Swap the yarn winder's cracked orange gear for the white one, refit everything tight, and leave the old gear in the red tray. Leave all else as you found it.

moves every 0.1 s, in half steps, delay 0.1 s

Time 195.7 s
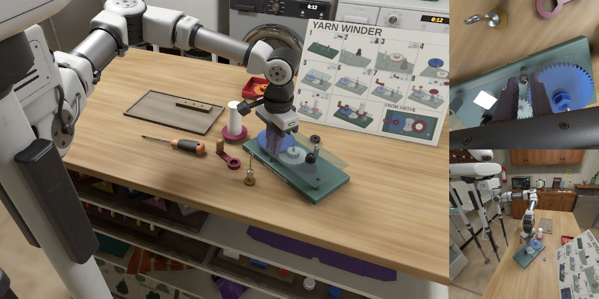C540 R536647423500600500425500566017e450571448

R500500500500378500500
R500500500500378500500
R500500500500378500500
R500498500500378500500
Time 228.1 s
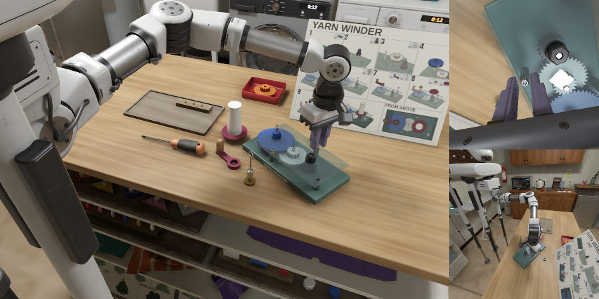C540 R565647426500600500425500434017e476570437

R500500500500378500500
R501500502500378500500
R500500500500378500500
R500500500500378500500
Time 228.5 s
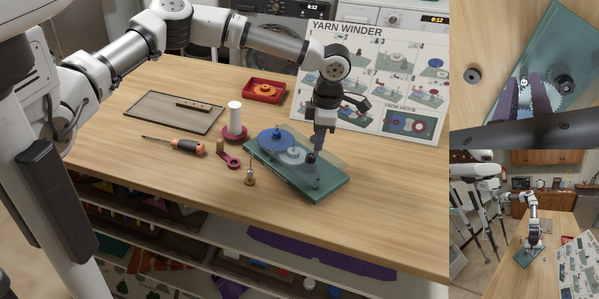C540 R565646426500600500505500400017e477568436

R500500500500378500500
R500500500500378500500
R500500500502378499500
R500500500502378499500
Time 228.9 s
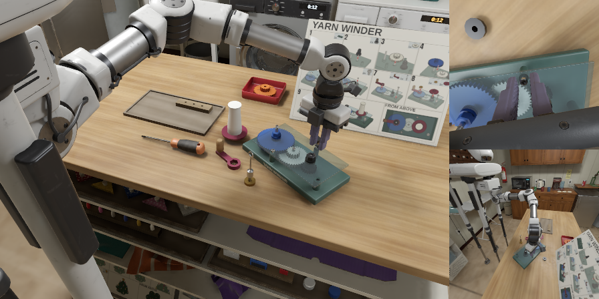C540 R565647426500600500587500451017e478565435

R500500500500378500500
R500500500500378500500
R500500500500386500490
R500500500500428500500
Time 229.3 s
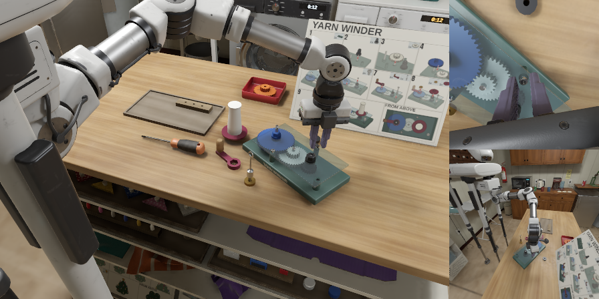C540 R564647426500600500595500532017e479561434

R500500500500472500500
hold
hold
hold
R500500500500510500497
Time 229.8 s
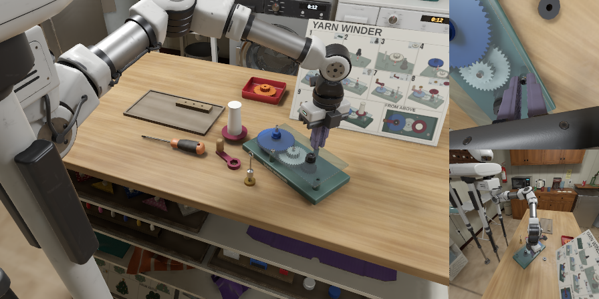C540 R565647426500600500593500537009e479561434

R500500500500550500500
R500500500500596500500
R500500500500618500500
R500500500500622500500
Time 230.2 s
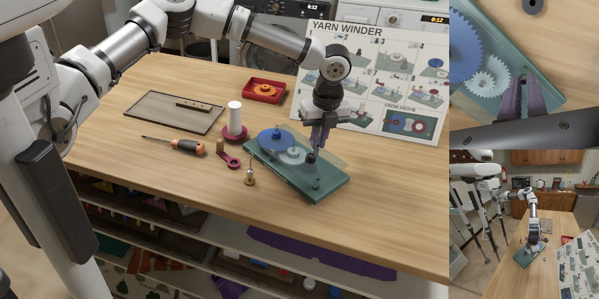C540 R564647426500600500598500480009e478563435

R502500499500622500500
R502500499500622500500
R502500499498622501500
R502500499498622501500
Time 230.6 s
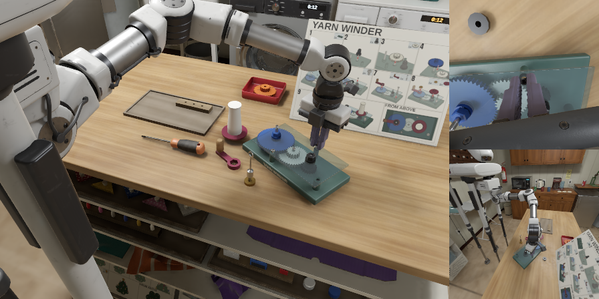C540 R564647426500600500546500411009e477567436

R502500499499622498500
R502500499499622498500
R502500499500622500500
R502500499498622501500
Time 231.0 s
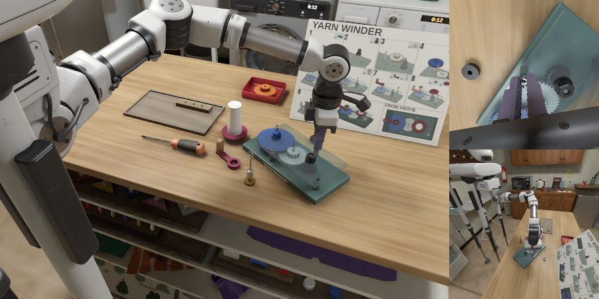C540 R564647427500600500459500409009e476570437

R502500499498622501500
R501500498500622500500
R501500498500622500500
R501500498498622501500
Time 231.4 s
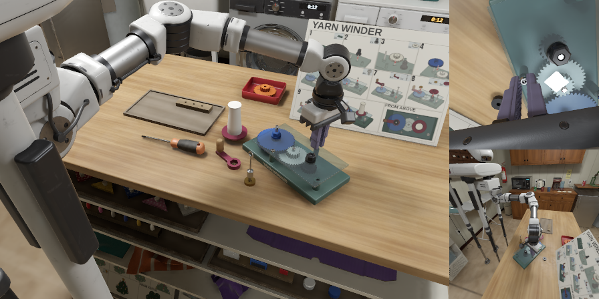C540 R564647427500600501406500465009e476572437

R501500498498622501500
R501500498498622501500
R501500498500622500500
R501500498500622500500
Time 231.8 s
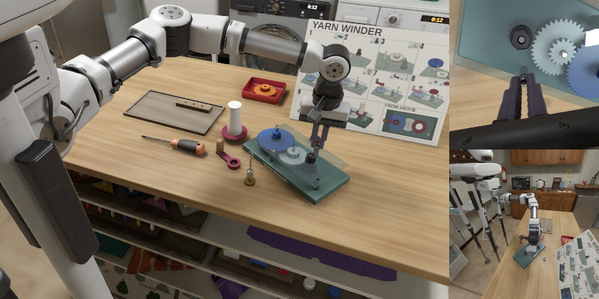C540 R564647427500600500414500551009e476574438

R501500498498622501500
R501500498498614501508
R501500498500574500500
hold
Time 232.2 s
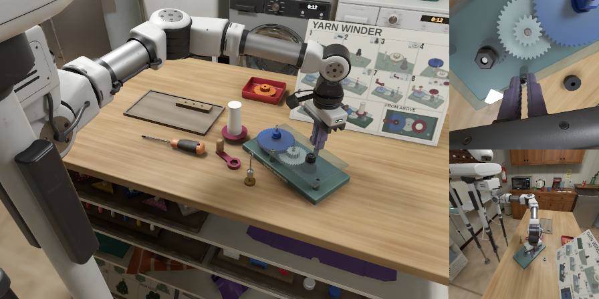C540 R564647427500600500481500598009e476576438

hold
hold
hold
R498500501500450500500
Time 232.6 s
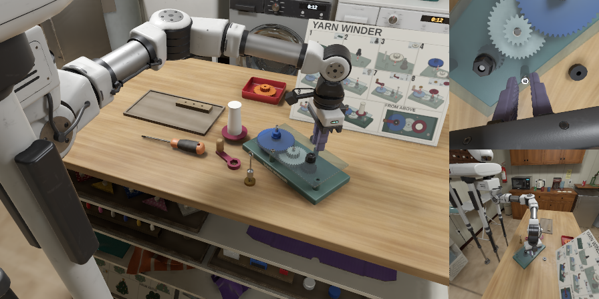C540 R565647426500600500486500599017e476576438

R498500501500400500500
R500500500500380500500
R500500500500378500500
R500500500500378500500
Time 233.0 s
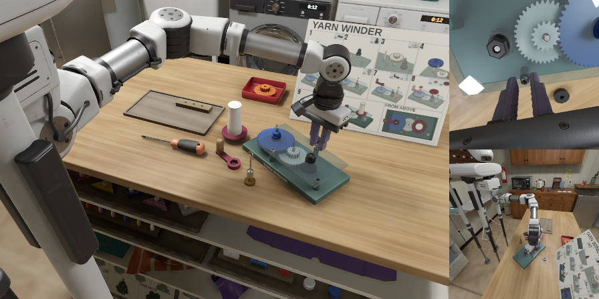C540 R565647426500600500419500558017e476575438

R500500500500378500500e501484498
R500500500500378500500
R500500500500378500500
R501500502502378499500
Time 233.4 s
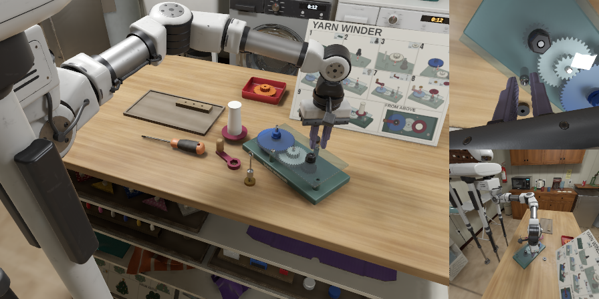C540 R565647426500600500404500473017e477572437

R501500502502378499500
R500500500499378498500
R499500498499378498500
R498500501500378500500
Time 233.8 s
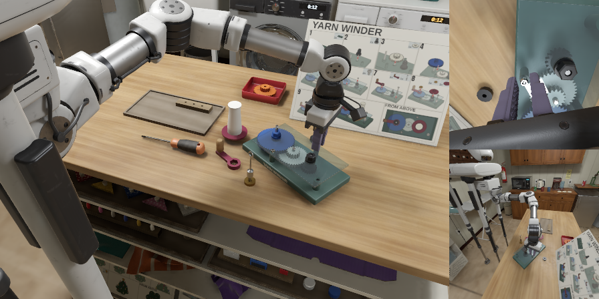C540 R565647426500600500461500408017e477570437

R500500500500378500500
R500500500500378500500
R500500500500378500500
R500498500500378500500
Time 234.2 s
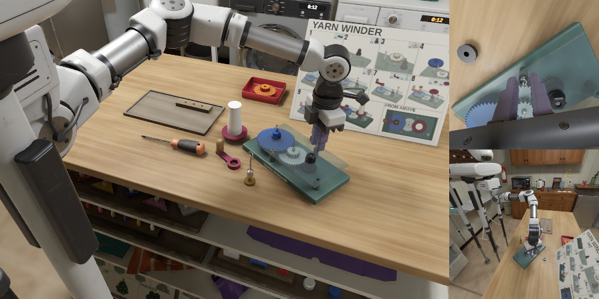C540 R564647426500600500548500412017e477567436

R500498500500378500500
R500500500500378500500
R500500500500378500500
R500500500502378499500
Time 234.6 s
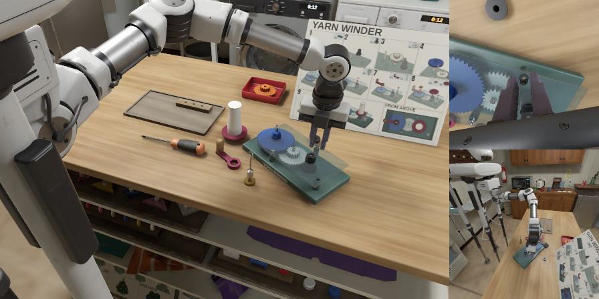C540 R565647426500600500600500495017e478564435

R500500500500386500490
R500500500500428500500
hold
R500500500500496500500
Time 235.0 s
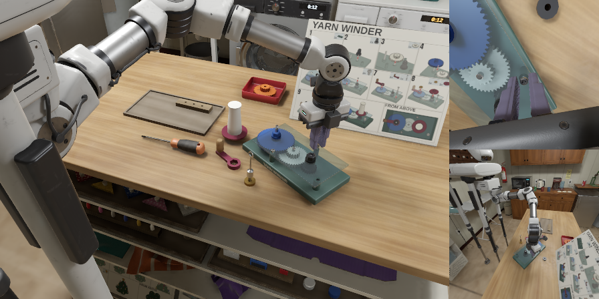C540 R564647426500600500593500537010e478561434

hold
hold
R500500500500508500497
R500500500500550500497
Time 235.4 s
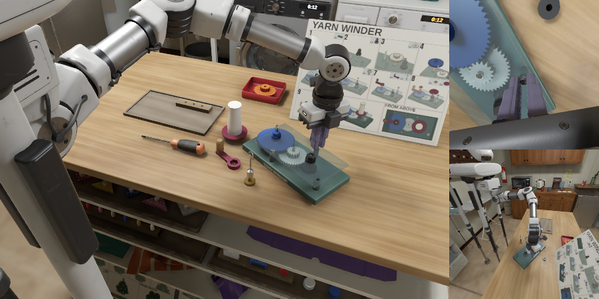C540 R564647426500600500594500535009e478561434

R500500500500596500497
R500500500500618500500
R500500500500622500500
R502500499500622500500
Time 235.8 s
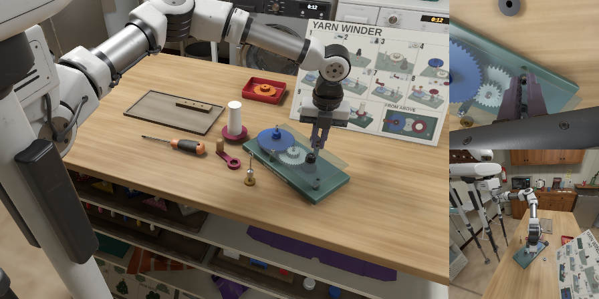C540 R564647426500600500591500459009e478565435

R502500499500622500500
R502500499500622500500
R502500499500622500500
R502500499498622501500
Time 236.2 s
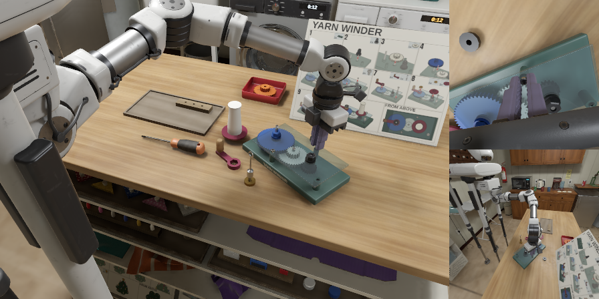C540 R564647427500600500525500403009e477568436

R502500499498622501500
R502500499500622500500
R502500499499622498500
R502500499498622499500
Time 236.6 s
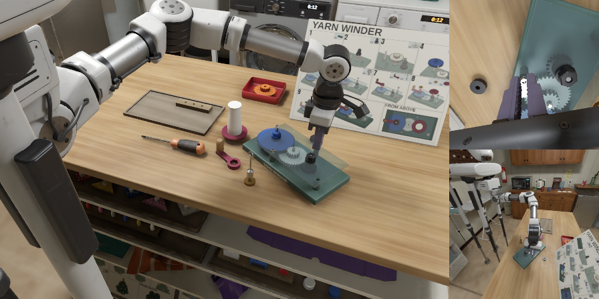C540 R564647427500600501440500420009e476571437

R501500498498622501500
R501500498500622500500
R501500498500622500500
R501500498500622500500
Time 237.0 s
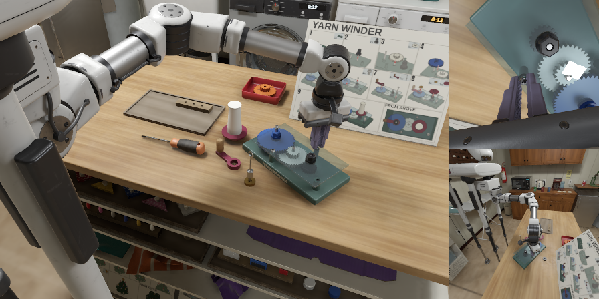C540 R564647427500600500400500498009e476573438

R501500498498622501500
R501500498498624501500
R501500498500624500500
R501500498500622500500
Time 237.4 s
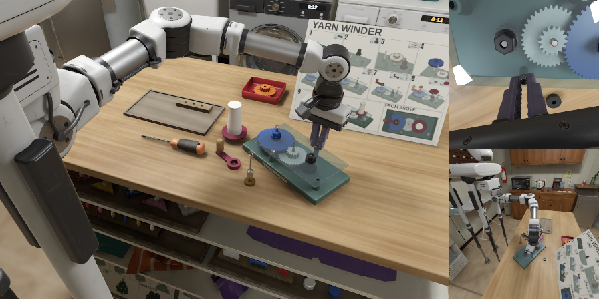C540 R564647427500600500436500577009e476575438

R501500498500614500508
R501500498500572500500
R501500498500526500500
R501500498500504500500
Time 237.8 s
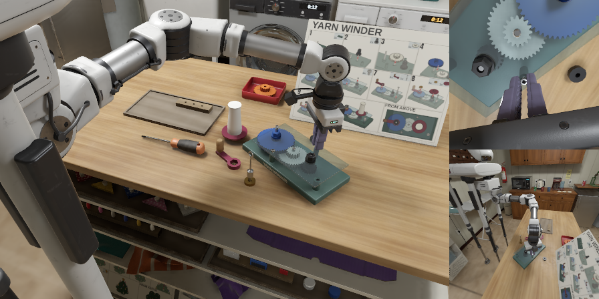C540 R565647426500600500486500599017e476576438

R500500500
hold
hold
hold
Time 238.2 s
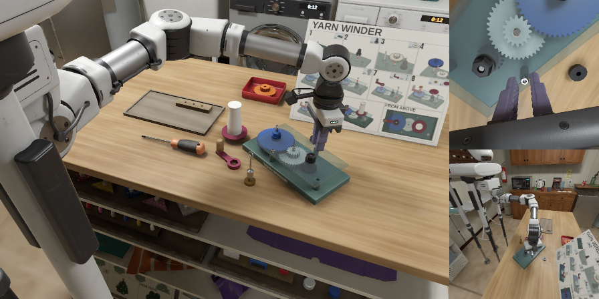C540 R565647426500600500486500599017e476576438

R500500500500450500500
R500500500500400500500
R500500500500380500500
R500500500500378500500
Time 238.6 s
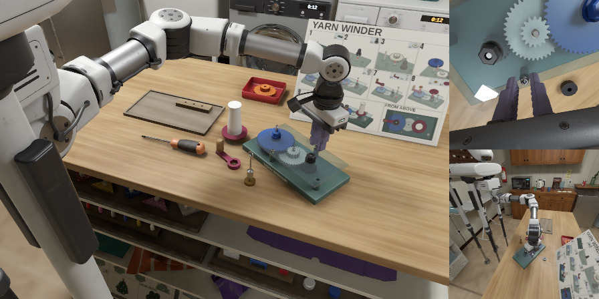C540 R565647426500600500426500567017e476575438

R500500500500378500500
R500500500500378500500
R500500500500378500500
R500500500500378500500e501486498
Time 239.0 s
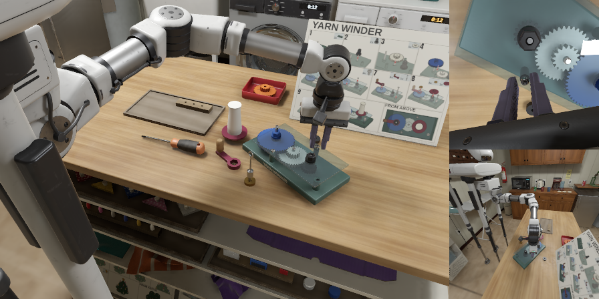C540 R565647426500600500401500484017e476574438

R500500500500378500500
R500500500500378500500
R500500500502378499500
R500500500502378499500
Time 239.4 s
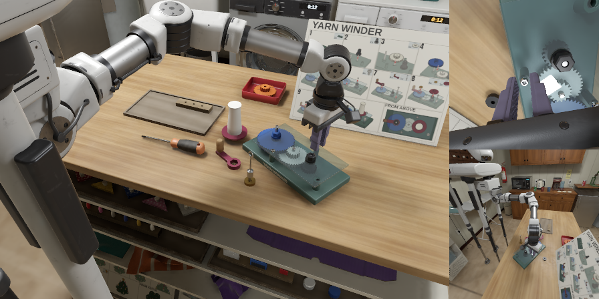C540 R565647426500600500442500419017e477571437

R500500500499378498500
R500500500499378498500
R498500501500378500500
R500500500500378500500
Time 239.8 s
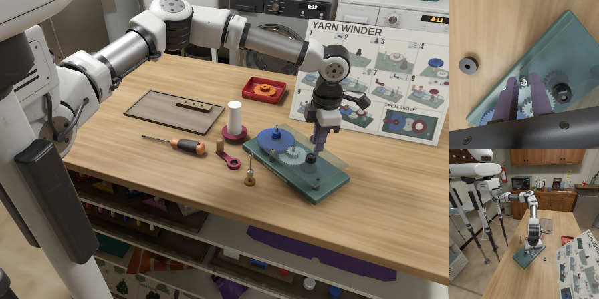C540 R564647426500600500527500404017e477568436

R500500500500378500500
R500498500500378500500
R500498500500378500500
R500500500500378500500
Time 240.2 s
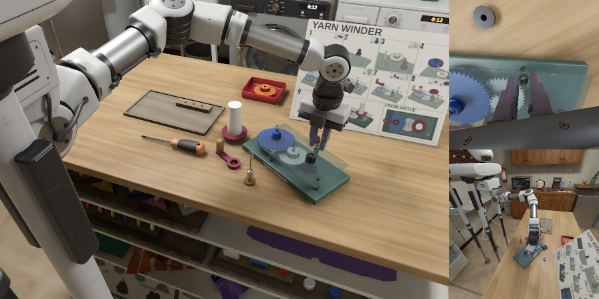C540 R565647426500600500592500462017e477565436

R500500500500378500500e506474490
R500500500500386500490
R500500500500428500500
R500500500500474500500
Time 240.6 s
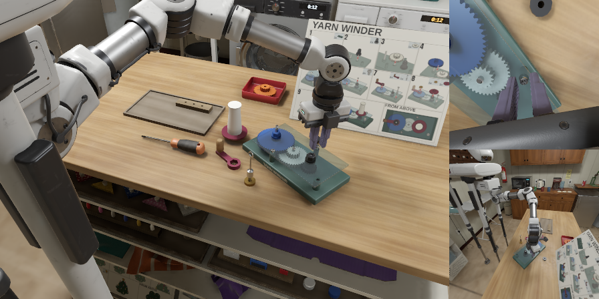C540 R565647426500600500594500535017e478561434

R500500500500496500500
hold
hold
R500500500500508500500
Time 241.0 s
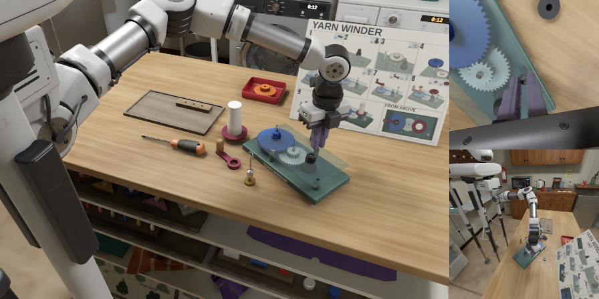C540 R564647426500600500593500537009e478561434

R500500500500550500497
R500500500500596500497
R500500500500618500497
R500500500500622500500
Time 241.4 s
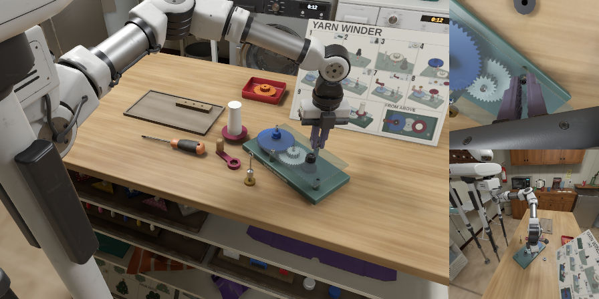C540 R564647426500600500595500469009e478564435

R502500499500622500500
R502500499500622500500
R502500499500622500500
R502500499500622500500
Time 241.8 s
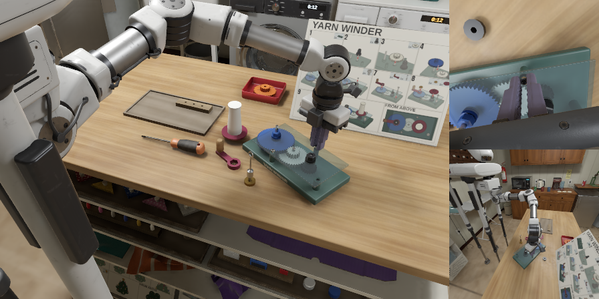C540 R564647426500600500546500411009e477567436

R502500499500622500500
R502500499500622500500
R502500499500622500500
R502500499498622501500
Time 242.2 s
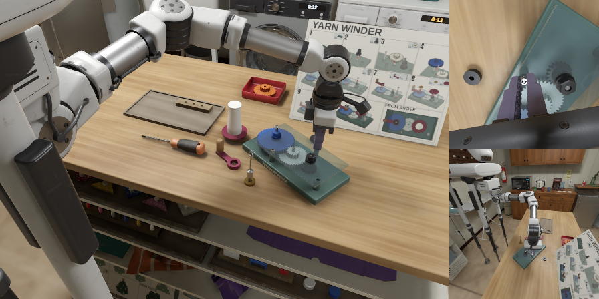C540 R564647427500600500459500409009e477570437

R502500499498622501500
R501500498499622498500
R501500498499622498500
R501500498500622500500
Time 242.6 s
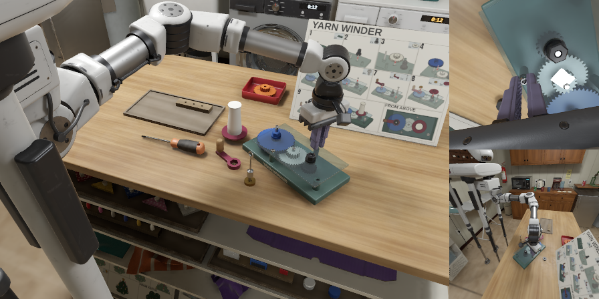C540 R564647427500600500401500487009e476573438

R501500498500622500500
R501500498498622501500
R501500498498622501500
R501500498500622500500
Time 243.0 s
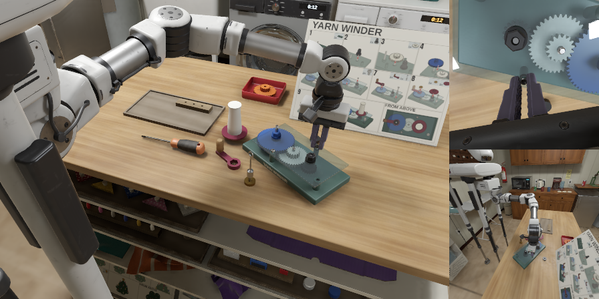C540 R564647427500600500420500561009e476575438

R501500498500622500500
R501500498500614500508
R501500498500574500500
hold
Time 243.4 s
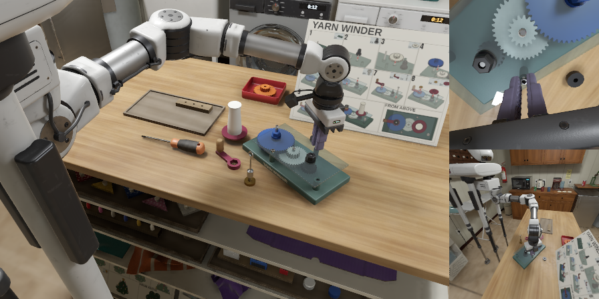C540 R564647427500600500484500599009e476576438

hold
R500500500
R500500500500500500500
hold
R500500500
hold
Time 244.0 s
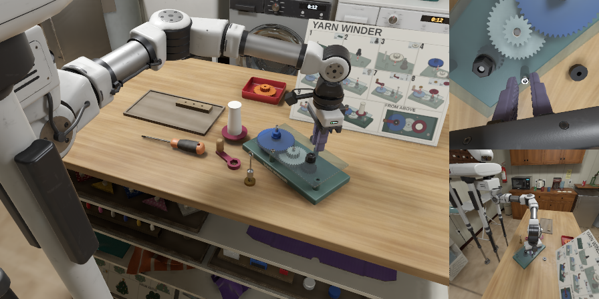C540 R565647426500600500486500599017e476576438

hold
R500500500500450500500
R500500500500400500500
R500500500500380500500
R500500500500378500500
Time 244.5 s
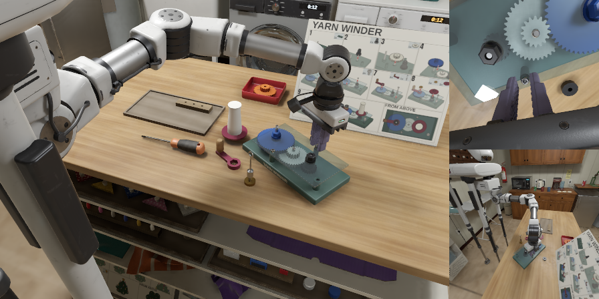C540 R565647426500600500426500567017e476575438

R500500500500378500500
R500500500500378500500
R498500501500378500500
R498500501500378500500
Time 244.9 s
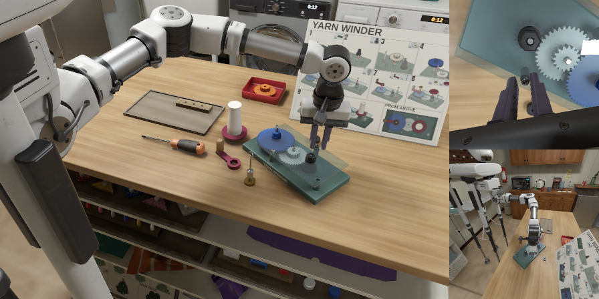C540 R564647426500600500401500484017e476574437

R500500500500378500500
R502500499500378500500
R501500502502378499500
R499500502502378499500e501484498
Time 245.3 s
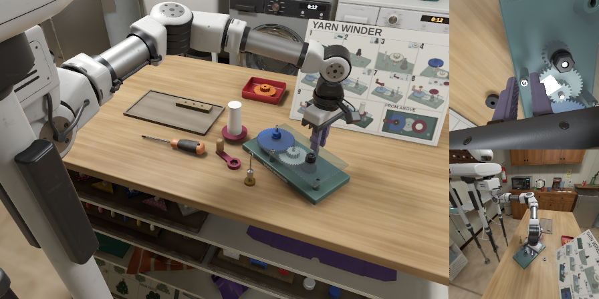C540 R565647426500600500442500419017e477572437

R500500500499378498500
R499500498499378498500
R500500500500378500500
R500500500500378500500
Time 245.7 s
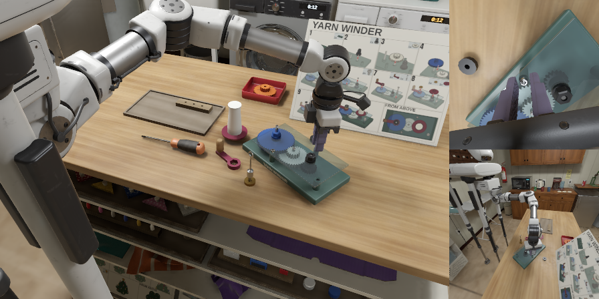C540 R564647426500600500527500404017e477569437

R500500500500378500500
R500500500500378500500
R500498500500378500500
R500500500500378500500
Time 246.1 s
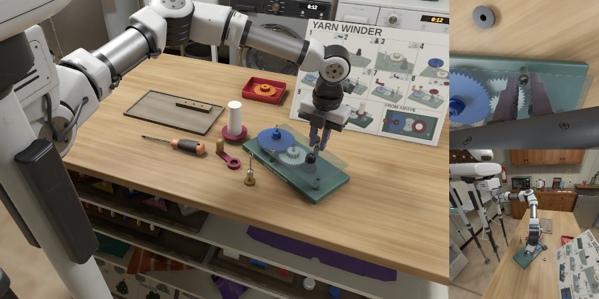C540 R565647426500600500592500462017e477566436

R500500500500378500500
R500500500500386500490e506474490
R500500500500428500500
R500500500500472500500
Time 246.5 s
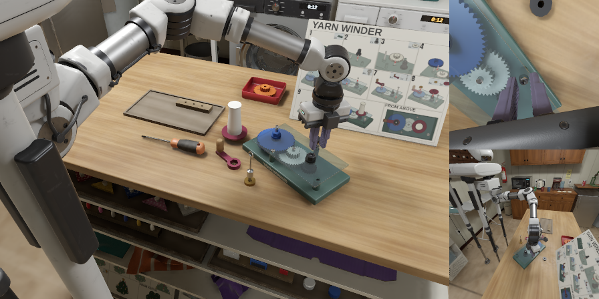C540 R565647426500600500593500537017e478561434

R500500500
hold
hold
R500500500500508500500
